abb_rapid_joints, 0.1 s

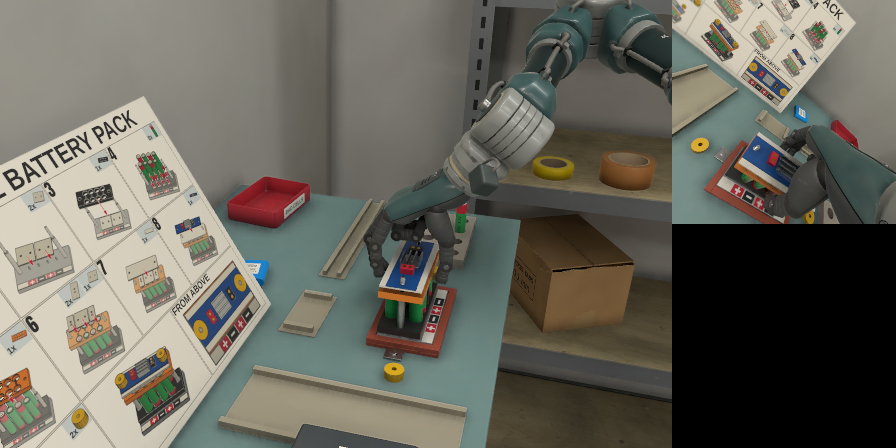R joints 111 50 -114 135 56 -72 91, 453 -94 77, 0 -1 -100, 100 4 0, 63, tips 15 7 125, 24 86 126, 6 85 125, -10 41 66, -22 39 60. Torso joints 627. Base. Camera 289 666 517, 30 -85 -44, -94 -33 0
MoveAbsJ [111.3,49.6,-114.5,134.7,55.5,-71.9,90.5], vmax, fine, tool0;
g_MoveTo 63.0;
Set_thumb [15.0,7.5,124.7];
Set_index [23.6,86.3,125.7];
Set_middle [6.4,84.7,125.4];
Set_ring [-9.7,40.5,66.3];
Set_little [-21.5,39.0,60.0];
Set_torso [626.8];
Set_base [0.0,0.0,0.0];

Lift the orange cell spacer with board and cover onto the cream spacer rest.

g_MoveTo 57.1;
Set_thumb [15.0,10.3,124.7];
Set_index [23.6,82.9,125.7];
Set_middle [6.4,79.8,125.4];
Set_ring [-10.5,40.5,66.1];
Set_little [-21.3,39.5,59.7];
Set_base [0.0,-0.1,0.0];
